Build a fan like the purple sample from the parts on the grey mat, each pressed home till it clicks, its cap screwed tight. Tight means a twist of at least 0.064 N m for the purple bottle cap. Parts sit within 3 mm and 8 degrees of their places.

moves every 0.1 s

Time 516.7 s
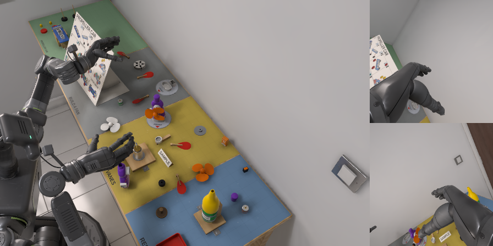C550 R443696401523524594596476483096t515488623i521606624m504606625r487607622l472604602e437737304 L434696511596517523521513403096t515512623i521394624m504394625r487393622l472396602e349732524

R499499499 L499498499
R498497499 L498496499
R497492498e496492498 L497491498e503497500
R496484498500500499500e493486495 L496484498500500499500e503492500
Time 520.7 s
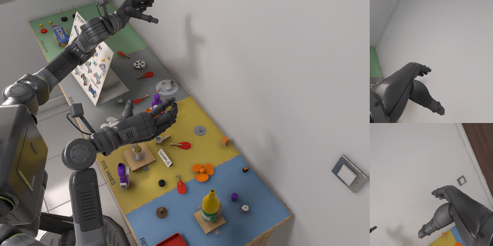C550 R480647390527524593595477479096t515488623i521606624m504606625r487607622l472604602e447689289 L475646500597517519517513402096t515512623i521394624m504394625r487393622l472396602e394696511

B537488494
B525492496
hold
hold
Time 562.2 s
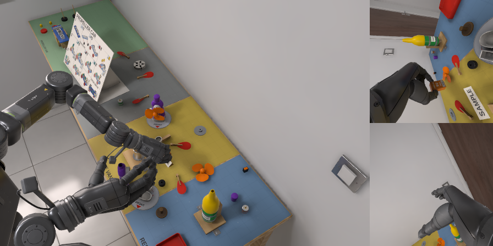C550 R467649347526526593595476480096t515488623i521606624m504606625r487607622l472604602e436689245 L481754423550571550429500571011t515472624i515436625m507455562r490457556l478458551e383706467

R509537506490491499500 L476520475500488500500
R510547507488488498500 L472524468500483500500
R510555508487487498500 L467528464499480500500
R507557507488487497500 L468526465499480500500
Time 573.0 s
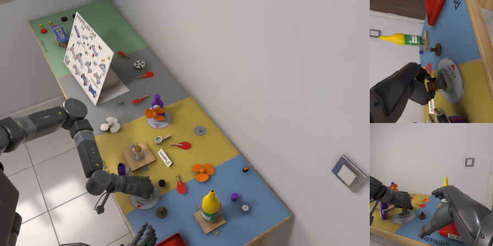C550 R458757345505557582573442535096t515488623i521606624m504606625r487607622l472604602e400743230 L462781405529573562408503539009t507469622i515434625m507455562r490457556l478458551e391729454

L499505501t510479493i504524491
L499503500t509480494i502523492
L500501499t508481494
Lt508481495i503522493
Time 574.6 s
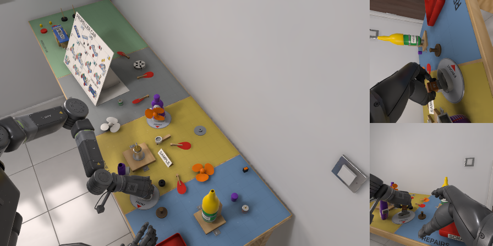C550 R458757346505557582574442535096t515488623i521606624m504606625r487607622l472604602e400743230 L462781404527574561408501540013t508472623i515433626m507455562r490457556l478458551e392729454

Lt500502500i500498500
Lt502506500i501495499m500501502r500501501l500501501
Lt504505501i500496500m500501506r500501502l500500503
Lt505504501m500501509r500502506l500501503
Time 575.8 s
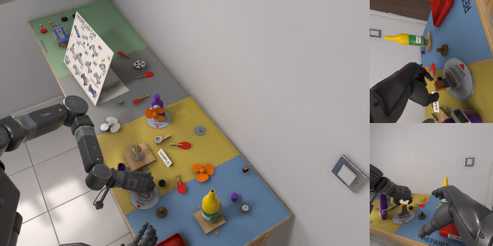C550 R458757346505557582574442535096t515488623i521606624m504606625r487607622l472604602e400743230 L462773405526576559408500540021t515478624i515427626m506457574r490460566l479461559e392725456

L500495504484500507500
L500497504483500507500
L501498505482500507500
L501498504483500508500
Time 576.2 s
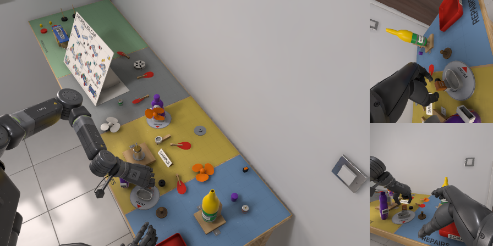C550 R458757346505557582574442535096t515488623i521606624m504606625r487607622l472604602e400743230 L462773406518589542408500540021t515478624i515427626m506456574r490460566l479461559e387721461

L501498504483500508500
L501498504483500507500e490486510
L501498504483500507500
L501498504482500507500
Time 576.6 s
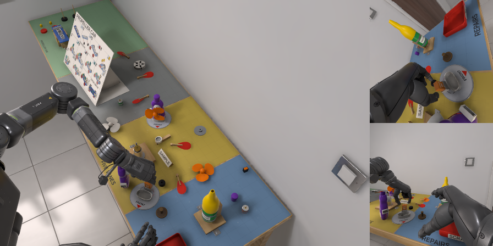C550 R458757346505557582574442535096t515488623i521606624m504606625r487607622l472604602e400743230 L462772407509597521408500540021t515478624i515427626m506456574r490460566l479461559e383716464

L501499504482500508500
L501499505484500507500
L501499503489500505500
hold
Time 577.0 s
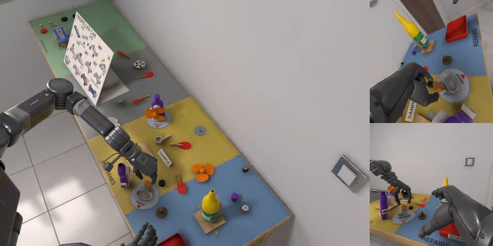C550 R458757346505557582574442535096t515488623i521606624m504606625r487607622l472604602e400743230 L463772407499600500408499540021t515478624i515427626m506456574r490460566l479461559e381714466

hold
Lt500497500i500504500
Lt500495500i500507500
Li500507500
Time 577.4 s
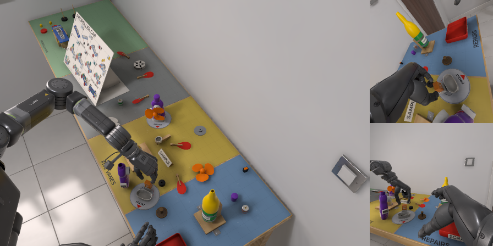C550 R458757346505557582574442535096t515488623i521606624m504606625r487607622l472604602e400743230 L463772407499600499408499540015t515475624i515432626m506456574r490460566l479461559e380714466

Lt500496500i500507499
Lt500496500i501507500
Lt500496500i501506500
Lt500496500i501505500
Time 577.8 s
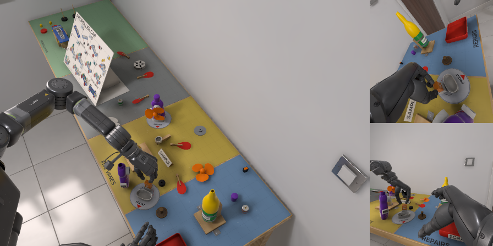C550 R458757346505557582574442535096t515488623i521606624m504606625r487607622l472604602e400743230 L463772407499600500408499540007t515470624i516440626m506456574r490460566l479461559e381714466

Lt500496500i500506500
Lt500496500i500506500
Lt500496500i501506500
Lt500495500i501505499
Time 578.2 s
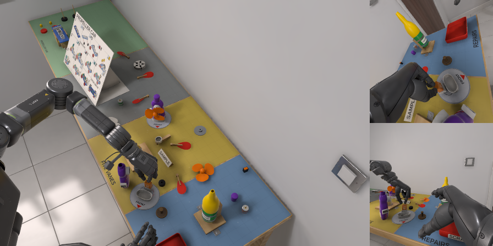C550 R458757346505557582574442535096t515488623i521606624m504606625r487607622l472604602e400743230 L463772407499600500408499540000t515465624i516447626m506456574r490460566l479461559e381714466

Lt500495500
Lt500495500
Lt500495500
Lt500495500
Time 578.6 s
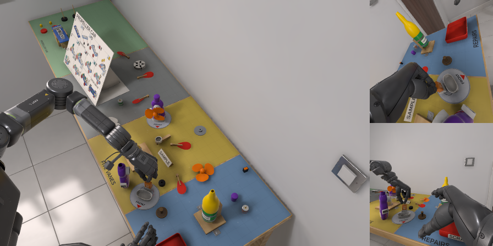C550 R458757346505557582574442535096t515488623i521606624m504606625r487607622l472604602e400743230 L463772407499600500408499540000t515461625i517448625m506456575r490460566l479461559e381714466

Lt501494498i501506498m500500499r500500499
Lt501493497i501508498m500500497r500500497l500500497
Lt500496498i500506498
Lm500500497r500500497
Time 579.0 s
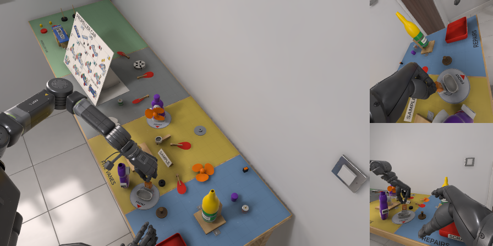C550 R458757346505557582574442535096t515488623i521606624m504606625r487607622l472604602e400743230 L463772407499600500408499540000t515460624i517449625m506456572r490460563l479460557e381714466

Li501504499m500500497r500499498l500499498
L499501501m500500497r500499498
L498505501
L497508501
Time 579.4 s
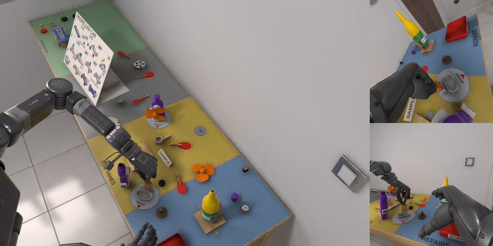C550 R458757346505557582574442535096t515488623i521606624m504606625r487607622l472604602e400743230 L462774408499600500408499540000t515460624i517449625m506456569r490459561l478459555e380714467

L497509500
L496511500
L495515501
L495516501
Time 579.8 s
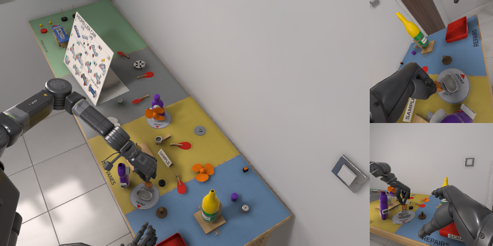C550 R458757345505557582573442535096t515488623i521606624m504606625r487607622l472604602e400743230 L462774408501600499408502540000t515461625i517451625m506456568r490459561l478459555e380714467

L495516501t501489496i501508497
Lt502483494i502513494m500500499r500499499
Lt502479492i503517492m500500498r500499498l500500499
Lt503475490i504522489m500500497r500500497l500499498
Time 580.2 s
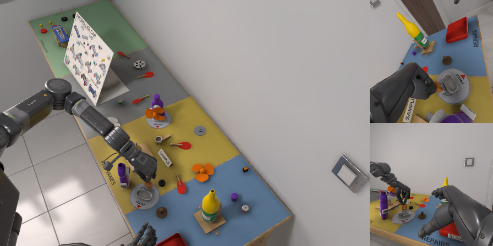C550 R458757345505557582573442535096t515488623i521606624m504606625r487607622l472604602e400743230 L463774407502600499408502540000t514461624i517451625m506456567r490458560l478459554e379714467

L494517502m500500497r500499497
L493522501m500500497l500499498
L492527501m500499498r499499498l500500498
L492528501i504522489m500499498
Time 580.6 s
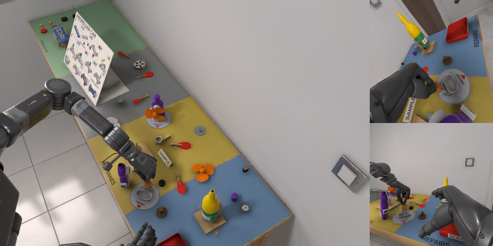C550 R458757345506557582573442535096t515488623i521606624m504606625r487607622l472604602e400743230 L463774407503600498408504539000t514460625i517451625m506455564r490457557l478458552e379714467

hold
L502501501500500500500
Lr500499499
L503501501500500500500
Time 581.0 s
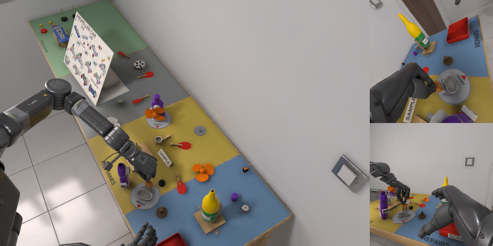C550 R459757346505557582574442535096t515488623i521606624m504606625r487607622l472604602e401743230 L463774408504600498408504539000t513459624i517451625m506455563r490457556l478459551e379715467

Lt504477491i504521490m500500501
Lt504476490i504522489
hold
L500499499t503492498i501505498m500501502r500501502l501501502
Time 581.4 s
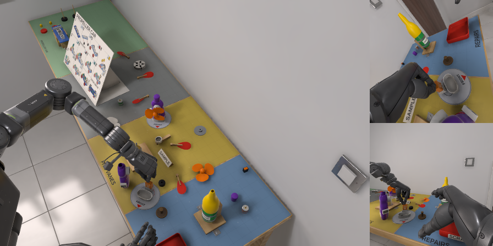C550 R458757346505557582573442535096t515488623i521606624m504606625r487607622l472604602e400743230 L463774408503600498408504539000t513459624i517451625m506455564r490457556l478459551e379715467

L500497499t503491498m500501504r500502504l501501503
L500495499t503484495i502512495
L500493499t504475489i504523489m500499500r500500501l501500500
Lt504477490i504522490m500499498r500499498l500499498
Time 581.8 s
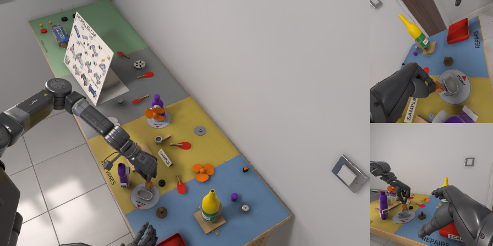C550 R459757346505557582574442535096t515488623i521606624m504606625r487607622l472604602e400743230 L463772408503600498408503539000t512457624i517450625m506455566r490458559l479460553e379714467

Lt504480491i503520491m500500497
Lt505482493i503519492
Lt505483493i503518492
Lt504488496i502512495m500500501l501500500
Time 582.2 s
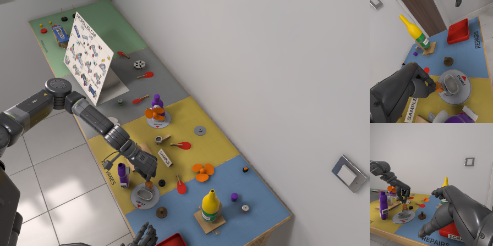C550 R458757346505557582574442535096t515488623i521606624m504606625r487607622l472604602e400743230 L463772408503600498408503539000t512458624i518450625m506456564r490458557l478459552e379714467

Lt503495499i499504499m500500503r500501502l501501502
Lt503491497i500508497m500499499r500499499l500500499
Lt502496498i500503499r500499499l500499499
Lt502496498m500500501r500500501l500500501
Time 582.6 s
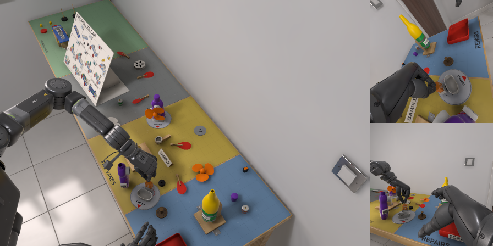C550 R458757346505557582574442535096t515488623i521606624m504606625r487607622l472604602e400743230 L463772408503600498408503539000t513459624i517449626m506455564r490457557l478458552e379714467

Lm500501503
Li501504499m500501503r500501502l501501502
Lt502498499i501501499m500501502r500501502l501500501
Lt501509500i499490501m500500504l500500502
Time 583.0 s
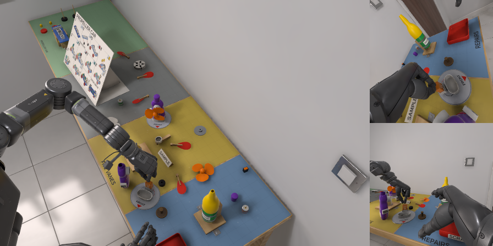C550 R458757346505557582574442535096t515488623i521606624m504606625r487607622l472604602e400743230 L463772408503600498408503539000t513460624i518449625m506456568r490459560l479459554e379714467

Lt502520500i498475502m500500506r500500502
Lt501522500i497473501m500500506r500500502l501502504
Li498478499r500500502
Lt500507500i500493497r500500502l501501503
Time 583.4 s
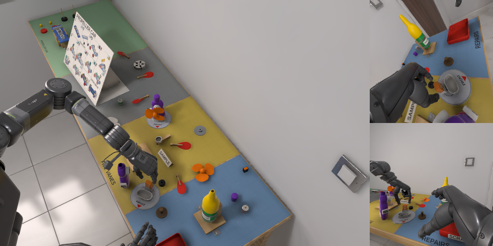C550 R458757346505557582574442535096t515488623i521606624m504606625r487607622l472604602e400743230 L463772408503600498408503539027t514482624i515423627m506456574r490459563l479461558e379714467

Li500498498r500500502
Li500501499r500500502
Ll500500501
Lt501499500r500501501
L499499499i500501500r500501501
hold
L500498499
L500497499
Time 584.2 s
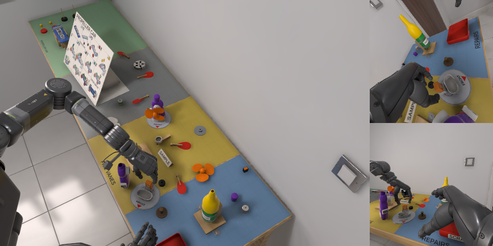C550 R458757346505557582574442535096t515488623i521606624m504606625r487607622l472604602e400743230 L463772407503600498408503539027t515482624i515424625m506456574r490460566l479461560e379714467

L500494499
L499490499
L500483500
L500476499
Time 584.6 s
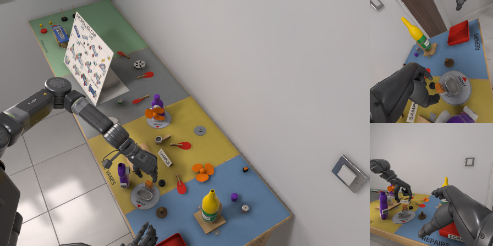C550 R458757346505557582574442535096t515488623i521606624m504606625r487607622l472604602e400743230 L463769407503600498408503539027t515482624i515424625m506456574r490460566l479461560e379713467

L500473499
L500477499
L499484500
hold
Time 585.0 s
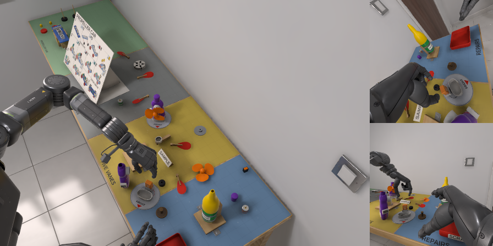C550 R458757346505557582574442535096t515488623i521606624m504606625r487607622l472604602e400743230 L463761407503600498408503539027t515482624i515424625m506456574r490460566l479461560e379710468

hold
L500499499
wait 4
Li500498500
Lt500507501i501491501m499499511
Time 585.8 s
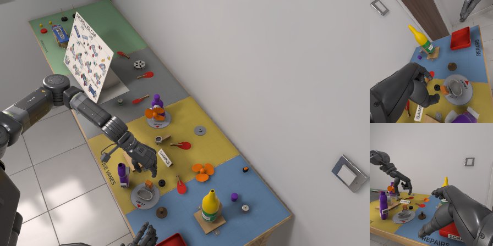C550 R458757346505557582574442535096t515488623i521606624m504606625r487607622l472604602e400743230 L463760407503600498408503539028t515483624i515423626m506457575r490460566l479461560e379710468

Lt500517501i504483501m498487533
Lt500525499i505476499m499456547
Lt500522498i506480498m501443537
Lt500514498i505488498m502460516
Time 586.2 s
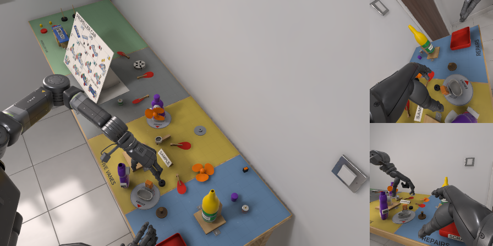C550 R458757346505557582574442535096t515488623i521606624m504606625r487607622l472604602e400743230 L463760407503600498408503539092t515509624i522396625m505409626r490460566l479461560e379710468

Lm501476501
hold
hold
Lm500498500
L499496499t500495501i500501500m500501500
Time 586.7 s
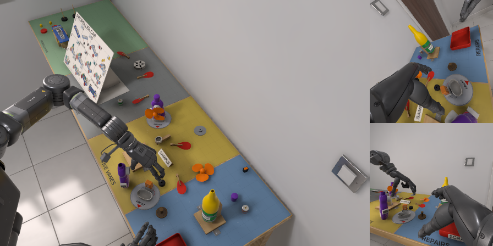C550 R458757346505557582574442535096t515488623i521606624m504606625r487607622l472604602e400743230 L463760407503600498408503539096t515512623i524394624m506394625r490460566l479461560e379710468

L498490500t500497501i500503501m500503500
L496482500500499500500t500491501i500505501m500506500
L494475501500498500500i500507501m500505500
L492473501500497500500t500489500i500511500m500509500
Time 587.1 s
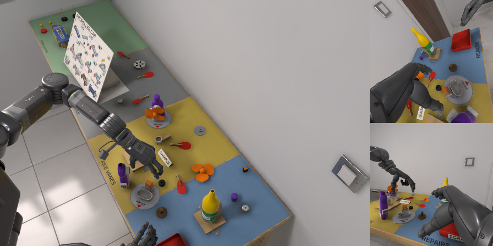C550 R458757346505557582574442535096t515488623i521606624m504606625r487607622l472604602e400743230 L462754407503600498408504538088t515503625i524400626m506399625r490460566l479461560e378708469

L490473502500497501500t500491500i500511500m500512500
L489475501501496501500t500489500i500510500m500512500
L489478501501496501500t500494500i500511500m500512500
L487480502500496500500t500491500i500511500m500512500
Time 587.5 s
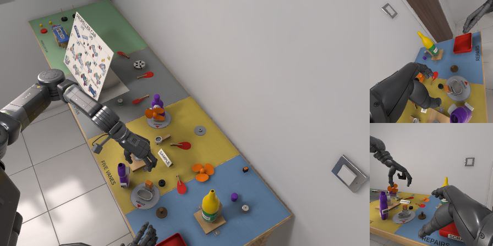C550 R458757346505557582574442535096t515488623i521606624m504606625r487607622l472604602e400743230 L458745408502600499406503534062t515492625i524415626m506414625r490460566l479461560e377705470

L485481503500495501500t500489500i500511500m500512500
L475484505500492501500t500490500i500505500m500510500
L462486507501488502500t500497500i500506500m500505500
L457495508501486502500t500498500m500503500
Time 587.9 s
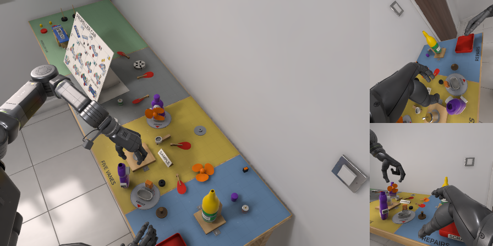C550 R459757346505557582574442535096t515488623i521606624m504606625r487607622l472604602e400743230 L450739410501600499403502524041t515482625i524425626m506427625r490460566l479461560e370701472

L464505506501488502500i500502500
L478511503501493501500t500491499i500504499m500505499r500500499l500500499
L490508501500497501500t500498500i500501500m500501500r500500501l500499500
Lm501499500r500500501
